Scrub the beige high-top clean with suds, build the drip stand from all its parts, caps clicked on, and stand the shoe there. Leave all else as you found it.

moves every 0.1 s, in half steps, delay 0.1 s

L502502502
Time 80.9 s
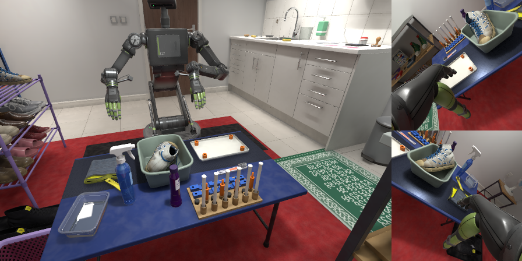C528 R393608508500600500528500404096t515488623i521606624m504606625r487607622l472604602e351583595 L498606539500600501472499596096t515512623i521394624m504394625r487393622l472396602e546576614

L502486502
R502502502 L500464502
L500462500
L500482502
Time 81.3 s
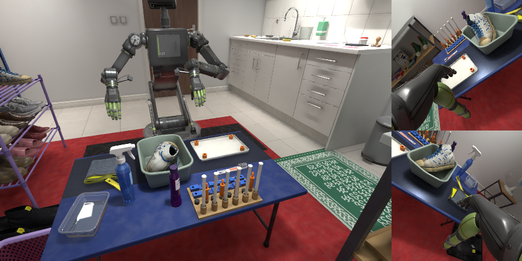C528 R393608508500600500528500404096t515488623i521606624m504606625r487607622l472604602e351583595 L498601539500600501472499596096t515512623i521394624m504394625r487393622l472396602e546575613

hold
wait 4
L502504502
hold
hold
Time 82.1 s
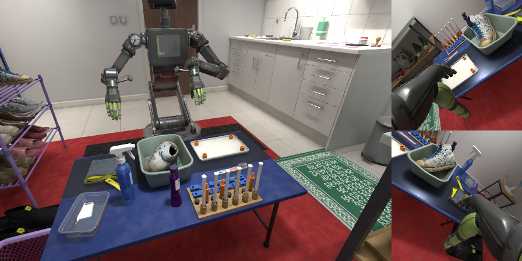C528 R393608508500600500528500404096t515488623i521606624m504606625r487607622l472604602e351583595 L498600539500600501472499596096t515512623i521394624m504394625r487393622l472396602e547574612

hold
B502499500
B507495500
B514490501
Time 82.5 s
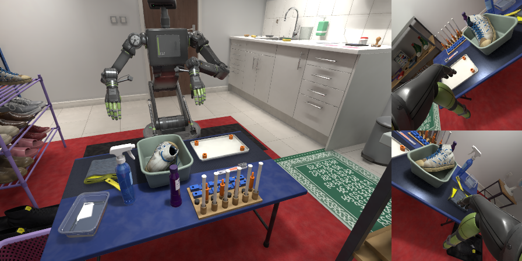C528 R392607507500600500528500404096t515488623i521606624m504606625r487607622l472604602e350583594 L498600538500600501472499596096t515512623i521394624m504394625r487393622l472396602e546574611

B522484501
B529479501
B534475501
B539471502
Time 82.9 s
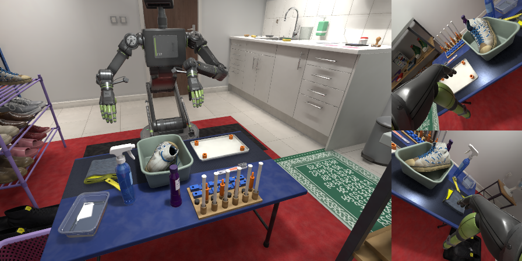C528 R388608493500600500528500404096t515488623i521606624m504606625r487607622l472604602e346583580 L493600525500600501472499596096t515512623i521394624m504394625r487393622l472396602e541574597

B544468502
B549465502
R500502498 B552463502
B555461502
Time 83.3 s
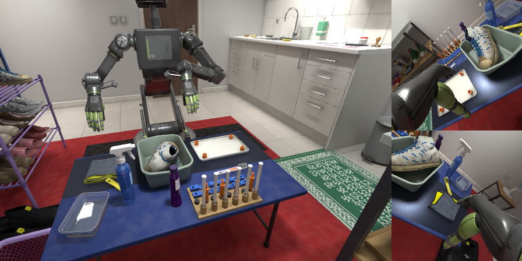C528 R381608472500600500529500404096t515488623i521606624m504606625r487607622l472604602e340583562 L486600504500600501472499596096t515512623i521394624m504394625r487393622l472396602e535574580

B556460503
B557459503
B556459502
B555460502
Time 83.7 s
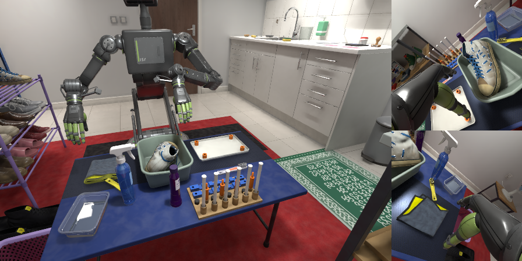C528 R371608440500600500530500404096t515488623i521606624m504606625r487607622l472604602e327582527 L476600472500600501471499596096t515512623i521394624m504394625r487393622l472396602e524574546

B553461502
B550463502
B547467502
B542470502
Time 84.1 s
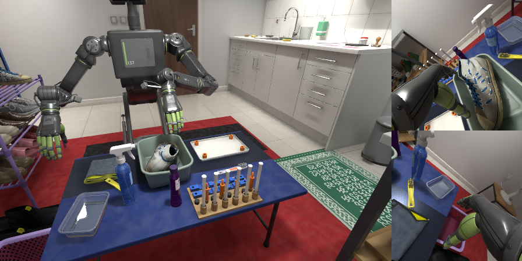C528 R363608413500600500530500405096t515488623i521606624m504606625r487607622l472604602e318582501 L468600446500600501470499595096t515512623i521394624m504394625r487393622l472396602e515574521

B537474502
B531478501
B524482501
B517487501
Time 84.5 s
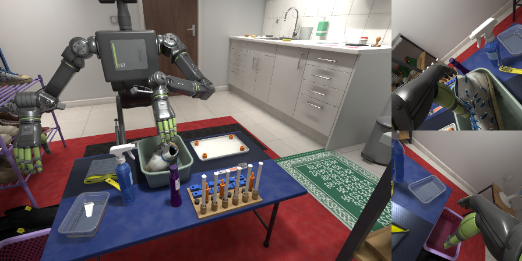C528 R358608397500600500531500405096t515488623i521606624m504606625r487607622l472604602e313582484 L463600430500600501470499595096t515512623i521394624m504394625r487393622l472396602e510574505

B511492500
hold
hold
hold
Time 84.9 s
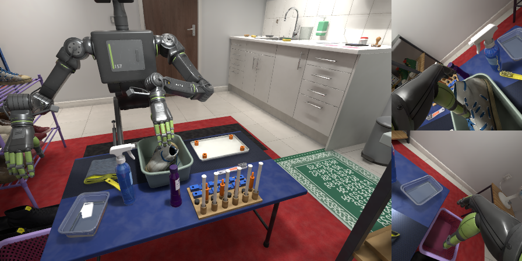C528 R357608393500600500531500405096t515488623i521606624m504606625r487607622l472604602e312582480 L462600427500600501470499595096t515512623i521394624m504394625r487393622l472396602e509574502

hold
hold
hold
hold
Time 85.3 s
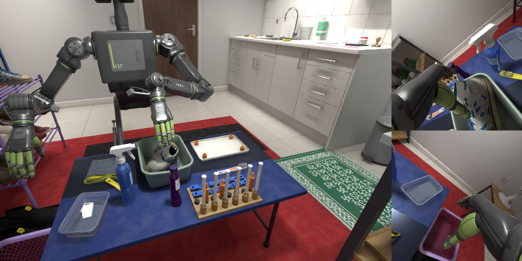C528 R357608393500600500531500405096t515488623i521606624m504606625r487607622l472604602e312582481 L462600427500600501470499595096t515512623i521394624m504394625r487393622l472396602e509574502

Rt500506501i500494501m500493500r500493500l500495503 L454484496500520500500t500494501i500506501m500507500r500507500l500505503
Rt500512501i500488501m500488500r500488500l500491505 L407468489500542500500t500489501i500512501m500512500r500512500l500509505
Rt500513501i500486501m500488500r500488500l501491504 L385474484498552500500t500487501i500514501m500512500r500512500l501509504
Rt500512500i500489500m500488500r500488500l501490504 L383490484498552500500t500488500i500511500m500512500r500512500l501510504
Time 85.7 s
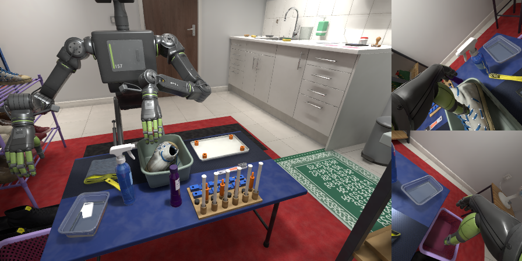C528 R357608394500600500531500405084t515497624i521596626m504597625r488597622l472598606e312582481 L449596425500600501489499599085t515503624i521404626m504403625r488403622l472402606e505573497

Rt500512500i500489500m500488500r500488500l500492503 L383498484498552500500t500488500i500511500m500512500r500512500l500508503
Rt500512500i500489500m500488500r500488500l500484502 L385504484498552500500t500488500i500511500m500512500r500512500l500516502e446484453
Rt500512500i500489500m500488500r500488500 L397526487498546502500t500488500i500511500m500512500r500512500e450490464
Rt500511500i500489500m500489500r500489500l500490499 L417554490500536502500t500489500i500512500m500512500r500512500l500510499
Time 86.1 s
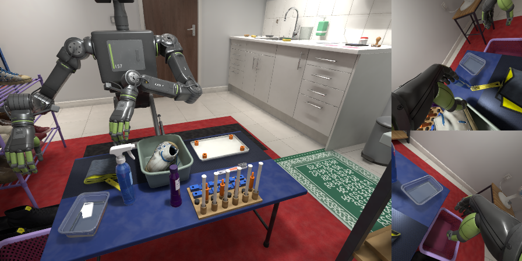C528 R357608394500600500531500405055t515512624i521581626m504582625r488582622l473581610e312582481 L424596421501600500528500596055t515488624i521419626m504418625r488418622l473419610e493571487

Rt500504500i500497500m500499500r500494500l500498499 L440586493500528502500t500490500i500505500m500510500r500507500l500502499
Rt501519496i500489498m500495499r500496500l500498500 L454606494498522502500t500498500i500506500m500505500r500505500l500504500
Rt500501500i500497500m500499500 L462612496498518500500t500497500m500503500r500503500l500504500
Rt501516496i500489498m500492499r500499500 L466610496498514500500t500497499i500503499
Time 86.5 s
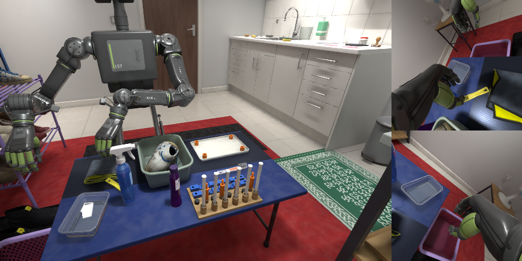C528 R357608394500600500531500405028t516528623i521569625m504574625r488573622l473575609e312582481 L409617419501600500549499587035t515479625i521429626m504429625r488428622l472426609e482576486

Rt499494501i500503500m500499500 L474594497498512502500t501485497i500508498m500505499
L484578501500508502500t500496499i500503499m500502499r500501500
Ri500506501 L494560502t501489498i500506499m500503499
Rt500496501 L498544504t499506502i500496501m500497501
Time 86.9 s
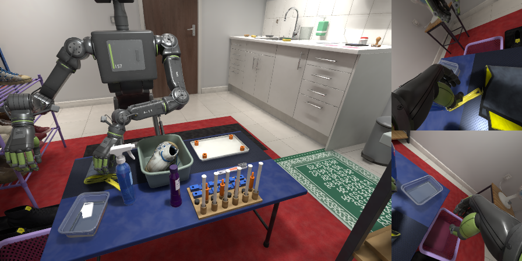C528 R357608394500600500531500405034t515523624i521571625m504572625r488573622l473575609e312582481 L405634418500600501554500584021t516470623i521435624m504433624r488430622l472428609e476581489

L502524502498500500500
hold
hold
hold
hold
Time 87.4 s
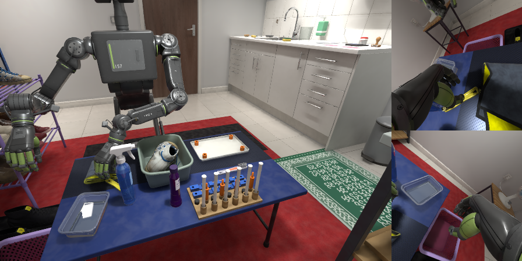C528 R357608394500600500531500405036t515521624i521572625m504573625r488573622l473575609e312582481 L405637418500600500554500584030t515476625i521431625m504430626r488430622l472428609e476582489

hold
R502500504 L502500504
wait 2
R500502504
hold
L500502502
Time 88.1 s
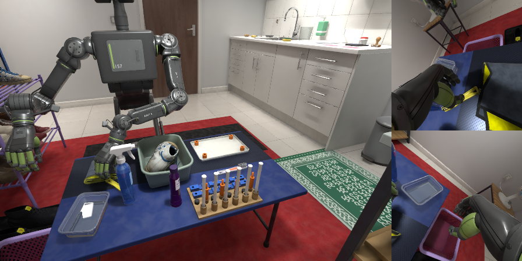C528 R357608394500600500531500405036t515521624i521572625m504573625r488573622l473575609e312582481 L405637418500600500554500584030t515476625i521431625m504430626r488430622l472428609e476582490

L498522504
L498544508
R500500502 L500550508500498500500e484504501
L500544504
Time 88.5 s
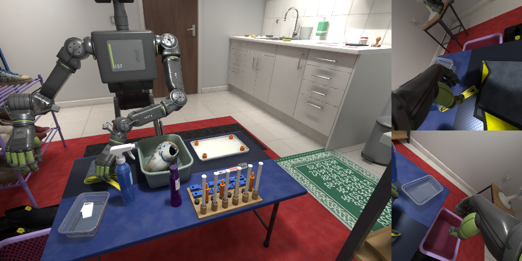C528 R357608394500600500531500405036t515521624i521572625m504573625r488573622l473575609e312582481 L405643419500600500554500584030t515476625i521431625m504430626r488430622l472428609e474583491

L500534502
L500528504
L502520502
L500516502e493490488
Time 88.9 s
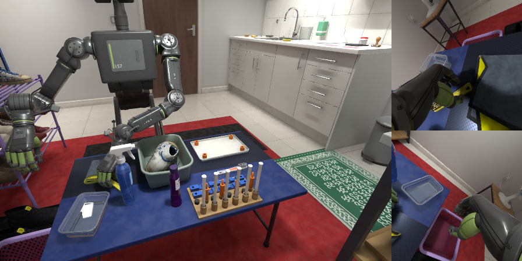C528 R357608394500600500531500405036t515521624i521572625m504573625r488573622l473575609e312582481 L404650419500600500553500585030t515476625i521431625m504430626r488430622l472428609e472584491

L500508504
hold
hold
hold
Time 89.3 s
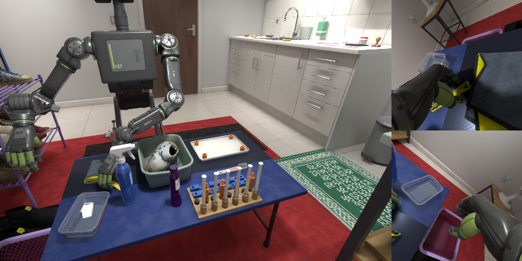C528 R357608394500600500531500405036t515521624i521572625m504573625r488573622l473575609e312582481 L405652419500600500553500585030t515476625i521431625m504430626r488430622l472428609e472583491

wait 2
L500504502
L498508498
L496510498500498500500e487488485
L498510500e491484482
L502500504500500500500e494500498
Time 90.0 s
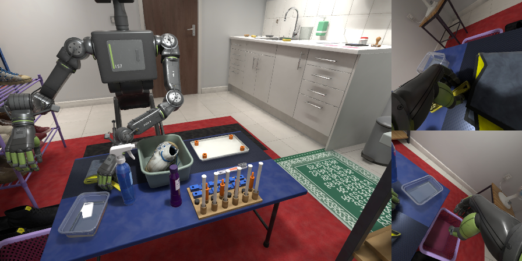C528 R357608394500600500531500405036t515521624i521572625m504573625r488573622l473575609e312582481 L404653418500600500553500585032t514477625i521431625m504430625r488430622l472428609e471583490

Lt502498499
hold
hold
hold
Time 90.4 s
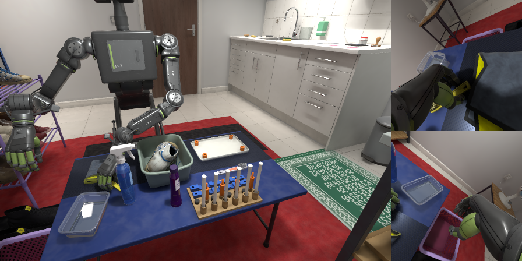C528 R357608394500600500531500405036t515521624i521572625m504573625r488573622l473575609e312582481 L404653418500600500553500585031t515476624i521431625m504430626r488430622l472428609e471583490

hold
Lt500492500i500509500m500510499r500510500l500510500
L500500502t500490500i500511500m500512499r500512500l500512500
Lt500490501i500505500m500506500r500506500l500505500
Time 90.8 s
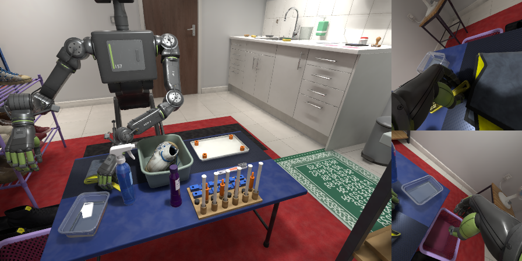C528 R357608394500600500531500405036t515521624i521572625m504573625r488573622l473575609e312582481 L404653418500600500553500585022t515472624i521435626m504435625r488435622l472433609e471583490

Lt500499500i500503499r500505500l500505500
Lt501484495i499511497m500505498r500503499l500505500
Lt502473489i499518494m500510496r500504498l500506500
Lt503467486i499520493m500511496r501505498
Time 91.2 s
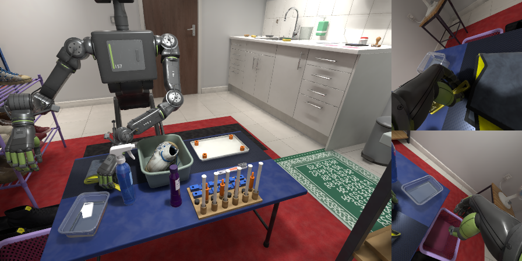C528 R357608394500600500531500405036t515521624i521572625m504573625r488573622l473575609e312582481 L404653418500600500553500585018t516471625i521437626m504438625r487440622l472441609e471583490

hold
Lr501504499
hold
Li499521493l501501500
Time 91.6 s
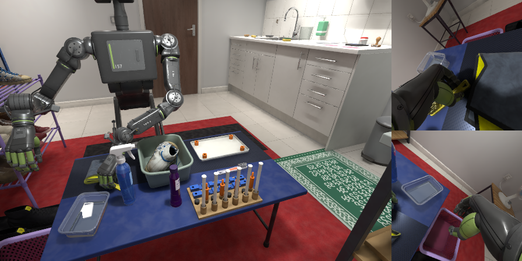C528 R357608394500600500531500405036t515521624i521572625m504573625r488573622l473575609e312582481 L404653418500600500553500585016t516469624i521437626m503439626r488441622l472444609e471583490

L504500506
L511494511
L513486513
L506474508
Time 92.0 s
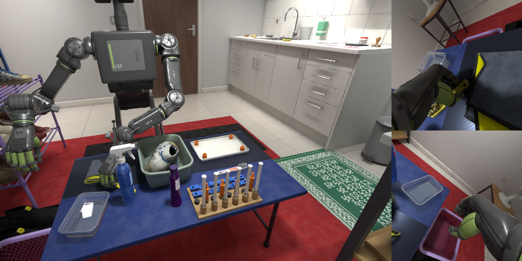C528 R357608394500600500531500405036t515521624i521572625m504573625r488573622l473575609e312582481 L405652419500600500553500585016t517469624i519436627m503439626r488442621l473444609e472584491

L502460504t502470488r500503499l500501500
L498444502
L498442508t502472489i501521493
L495452522i501520493m501510496
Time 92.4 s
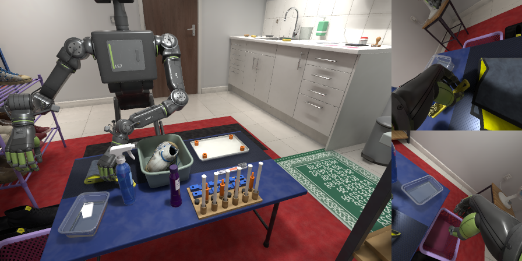C528 R357608394500600500531500405036t515521624i521572625m504573625r488573622l473575609e312582481 L406641420500600500553500585016t517469624i520436627m503439626r488443621l473445609e477582490

L488468545t501473489r500501500
L479486571t501474490i499519493
L476496575t501474491m501510496
L486502547t501475491i499518494
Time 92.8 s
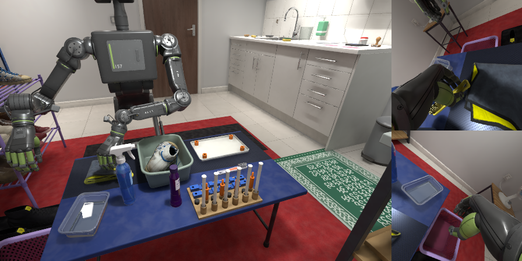C528 R357608394500600500531500405036t515521624i521572625m504573625r488573622l473575609e312582481 L402636431500600500553500585017t516469624i521437627m503439626r488443621l473445609e480584493

hold
Lt502475491i499517494m501509496
hold
hold
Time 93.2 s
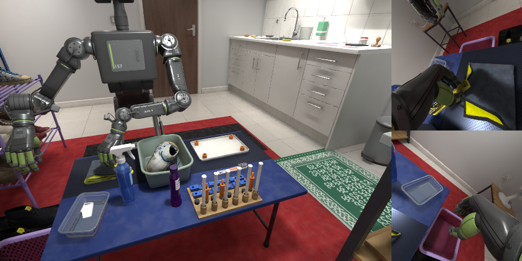C528 R357608394500600500531500405036t515521624i521572625m504573625r488573622l473575609e312582481 L401636434500600500553500585017t516470625i520437626m504439626r488444621l473445609e480586496

Lm500509496
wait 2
B502500501
L498500502 B507500504
B512500507
B510500506
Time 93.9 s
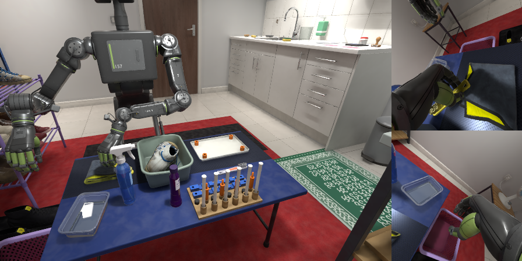C528 R358608393500600500531500405036t515521624i521572625m504573625r488573622l473575609e313582479 L402636433500600500553500585017t516470625i520437626m504439626r488444621l473445609e480586495

hold
hold
L504502500
hold
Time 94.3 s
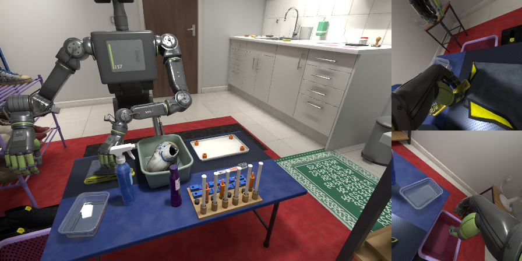C528 R360608390500600500532500405036t515521624i521572625m504573625r488573622l473575609e315583475 L403636431500600500552500586017t516470625i520437626m504439626r488444621l473445609e482586493

hold
hold
R509490518488486501500i500501500r500501500 L502452500502500504500
R518478533476472499500 L502402498506498508500
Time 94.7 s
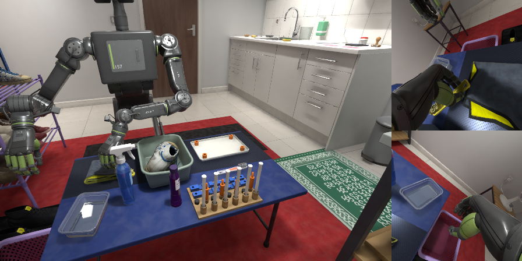C528 R361607390500600497536497407036t515521624i521572625m504573625r488573622l473575609e314583476 L404632430499600501552500586017t516470625i520437626m504439626r488444621l473445609e483585492

R520472539470468499500 L502380498508498510500
R520474539470468499500 L504382498508500510500
R522476537472466499500 L504384498508500510500e508454458
R520476537472466499500 L502384498508498510500t503475491m500510496
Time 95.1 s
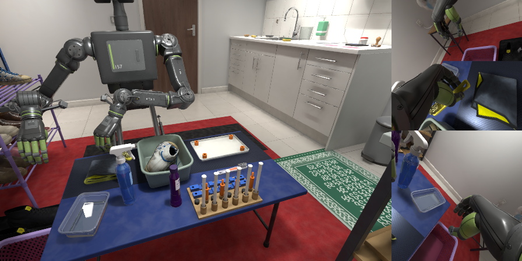C528 R366601398504597476557478421036t515521624i521573625m504573625r488574622l473575609e306581487 L404606430491599507551499586017t516470625i520437626m504439626r488444621l473445609e486577485

R520476537472468499500 L502382498508498510500
R520476539472468499500 L502384498508500508500
R520476537472466499500 L502384498508500508500
R518478537472466499500 L504384498508498510500
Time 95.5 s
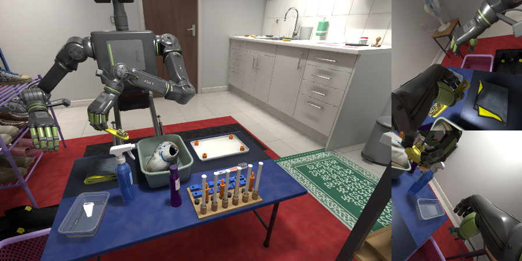C528 R370596404512591459572464441036t515521624i521573625m504573625r488574622l473575609e301577494 L404584429486598512550497586017t517470625i520437626m503439626r488444621l473445609e485570479

R518478537472468499500 L504384498508498510500t502476492i500516495m501508496
R520478537472468499500 L504386496510498509500e500418458
R520478537472466499500e456426496 L504392494515498515500e508416464
R520478537472466499500e453410484 L508404492519496521500e511426477
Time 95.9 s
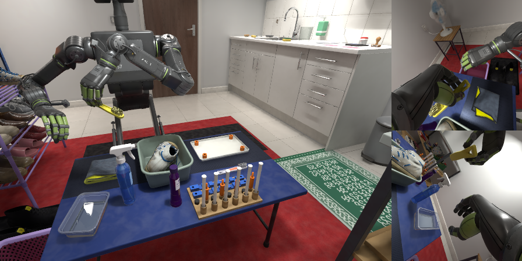C528 R374590412526579444584453473036t515521624i521573625m504573625r488574622l473575609e290563500 L405556428476595521549493587017t517470625i520437627m503439626r488444621l473445609e485552469

R518480531474470501500e471438489 L507442490523496527500t501477492r500499501e510466492
R515482527476474501500e501502512 L509480486528496533500e504506504
R515480529476472499500 L511504485532494534500
R518478533474468499500 L511508485534494538500r500501500
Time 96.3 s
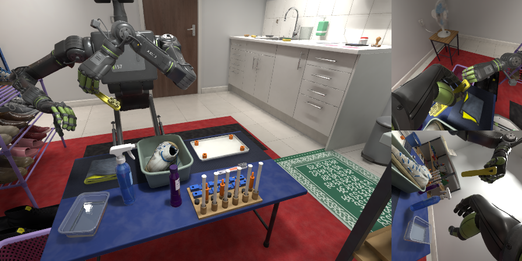C528 R378585418538568437587451500036t515521624i521573625m504573625r488574622l473575609e289561503 L405547425455581538548486587017t517470625i521437627m503439626r488444621l473445609e487551469

R520476535470466499500 L509508484534494540500
R520476533470466499500 L509510484534492540500t502476492m501509496
R518476533472466499500 L509510486536492540500
R518478533472466499500 L509510486536494540500
